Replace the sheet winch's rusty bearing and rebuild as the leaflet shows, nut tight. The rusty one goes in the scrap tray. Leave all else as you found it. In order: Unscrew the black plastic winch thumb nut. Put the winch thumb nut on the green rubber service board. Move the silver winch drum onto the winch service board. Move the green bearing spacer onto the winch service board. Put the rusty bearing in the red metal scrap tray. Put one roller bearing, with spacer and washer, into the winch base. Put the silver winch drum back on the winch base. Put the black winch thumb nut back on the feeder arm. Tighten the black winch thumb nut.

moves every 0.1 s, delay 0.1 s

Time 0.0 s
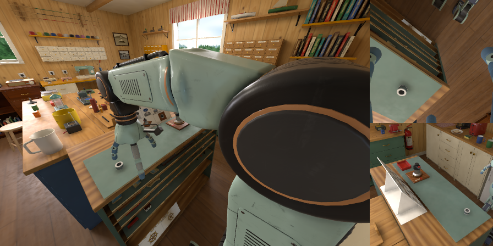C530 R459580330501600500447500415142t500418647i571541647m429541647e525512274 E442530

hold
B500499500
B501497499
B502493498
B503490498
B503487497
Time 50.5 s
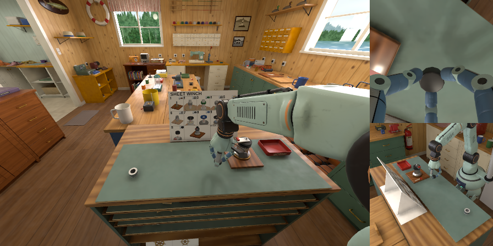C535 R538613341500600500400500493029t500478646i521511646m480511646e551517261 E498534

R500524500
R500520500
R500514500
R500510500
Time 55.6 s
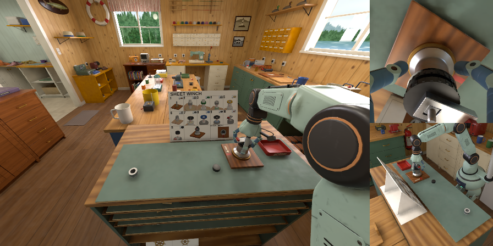C535 R574610361500600500400500493071t500456646i538522647m462522646e559526278 E498534

Rt500512500i490494500m510494500
Ri490494500
Rt500512500i490494500m510494500
Rt500511500i490494500m510494500
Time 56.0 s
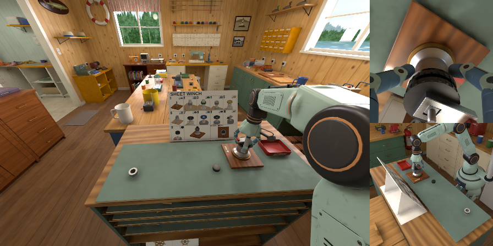C535 R574610361500600500400500493051t500467647i529517647m471517647e559526278 E498534

Rt500502499i496497498m503498499
Rt500508497i488493495m511493496
Rt500514494i480488491m519489491
Rt500517494i479488491m521488491
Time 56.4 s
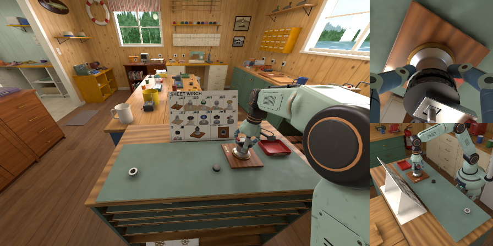C535 R574610361500600500400500494048t500468646i528516647m472516646e559526278 E498534

Rt500516494i479488491m520489491
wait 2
R500495500
R500491500
R500484500
R500479499
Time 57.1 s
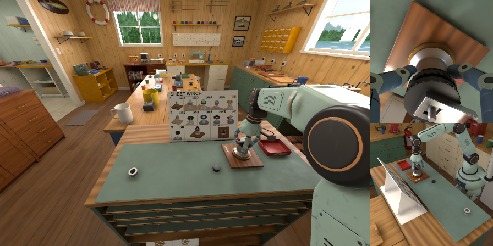C535 R574608361500600500400500494048t500468646i528516647m472516646e559526277 E498534

R500468499
R500459500
R500454499
R501452498
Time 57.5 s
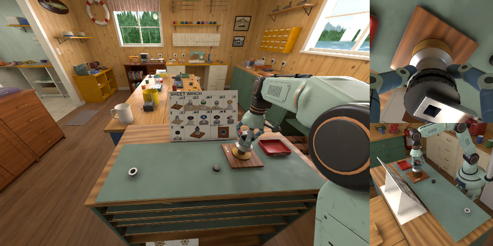C535 R574594361500600500400500494048t500468646i528516647m472516646e559524275 E498534

R507453494
R515458489
R526475481
R535494476
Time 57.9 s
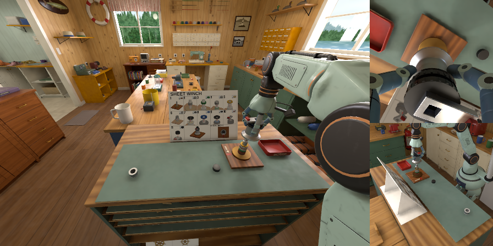C535 R580576357500600500400500494048t500469646i528516647m472516646e561523272 E498534

R537509474
R534517476500500499500
R532525478
R531529479
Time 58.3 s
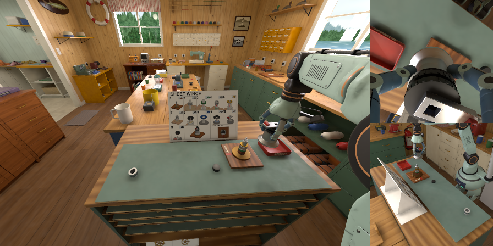C535 R594582348500600500400500493048t500469646i528516647m472516646e563519265 E498534

R529529480
R527528481
R525525482
R520519486
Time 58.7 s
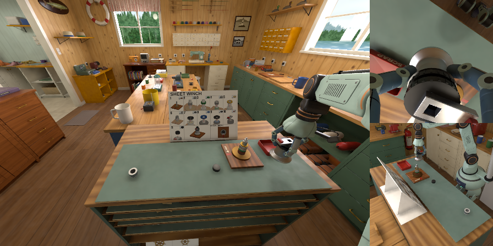C535 R608597338500600500400500493048t500469646i528516647m472516646e565519264 E498534

R514513490
R509507494
R504501496
hold
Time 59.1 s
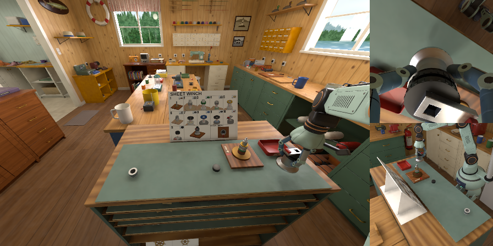C535 R612602335500600500400500494048t500469646i528516647m472516646e566519264 E498534

R499497500
hold
hold
hold
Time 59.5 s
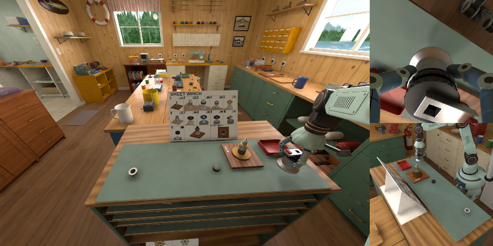C535 R612602335500600500400500494048t500469646i528516647m472516646e566519264 E498534

R500504500
R500512500
R500519500
R500522499
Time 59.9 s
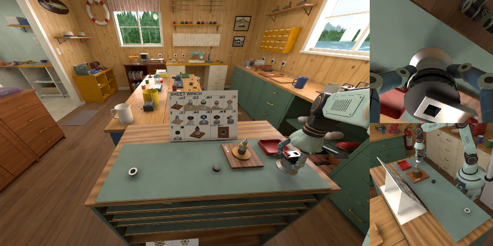C535 R612609335500600500400500494048t500469646i528516647m472516646e567520265 E498534

R500518499
R500512500
R500507500
R500506500
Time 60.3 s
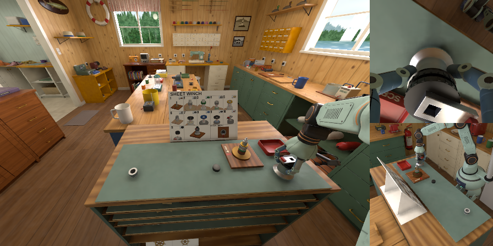C535 R612615335500600500400500494048t500469646i528516647m472516646e568521267 E498534

R499503499i478489491m520490492
hold
hold
R500501500t500508497i489495496m511495496
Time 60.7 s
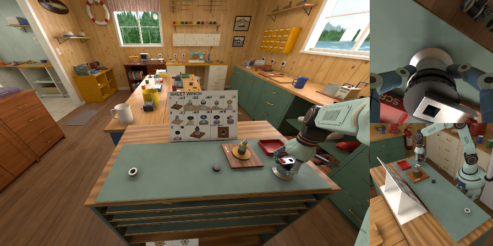C535 R612616335500600500400500494048t500468646i528516646m472516646e568521267 E498534

Rt500499500i500499500m500499500
Rt500498500i502501500m498501500
Rt500496500i503502500m497502500
Rt500490500i509505500m491505500
Rt500489500i509506500m491506500
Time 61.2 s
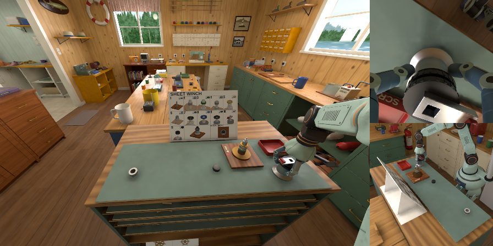C535 R612616335500600500400500494057t500463646i532518647m468518646e568521267 E498534

Rt500493500i506504500m493504500
Rm497502500
hold
hold
R500496500
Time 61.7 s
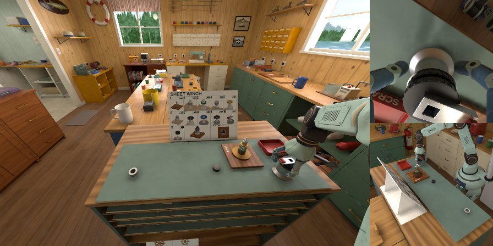C535 R612616335500600500400500494071t500456646i538522647m462522646e568521267 E498534

R500490500
R499482499
R499474499
R500465500
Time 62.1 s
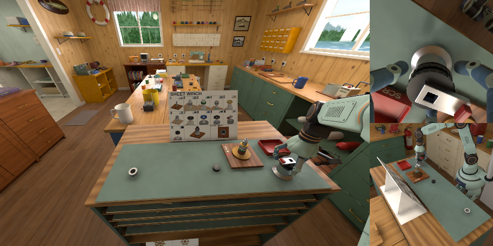C535 R612609335500600500400500494071t500456646i538522647m462522646e567520265 E498534

R500459500
R494458503t500511500i491495500m509494500
R484462510t500508499i490494498m510494498
R473470518t500503500i497498500m503498500
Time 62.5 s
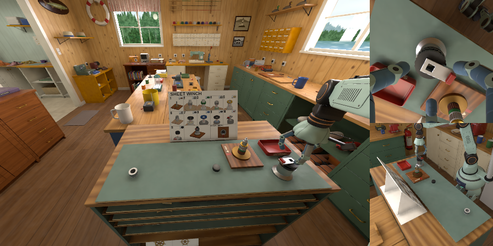C534 R608590338501600500400501494055t500464646i531518646m469518646e564518263 E498534

R465481525t500504500i496498500m504498500
R460489528t500512497i486492496m514492496
R458493529t500504500i497499500m503498500
R460496528t500508498i489494497m511494497
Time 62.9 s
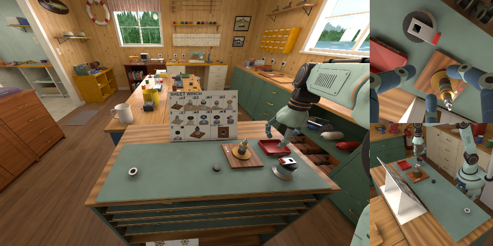C535 R593585349501600500400501494038t500471645i523513644m477513644e562520267 E498534

R462499526t500496502i506503502m494503502
R467501523m495503502
R472501519
R479501514i503502501m497502501
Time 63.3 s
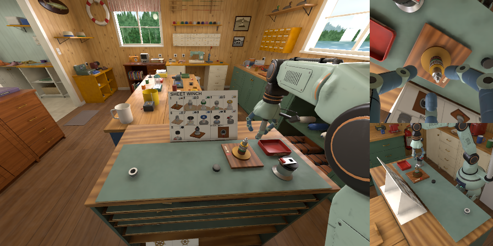C535 R578585359501600500400501494047t500468646i528516646m472516646e560523273 E498534

R487501509
R493501505
hold
hold
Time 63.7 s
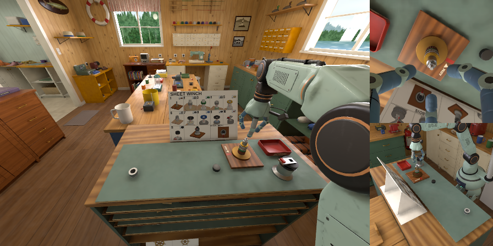C535 R574585361501600500400501494049t500467647i529516647m471516647e559524275 E498534

hold
R500506500
R500514501
R500524501
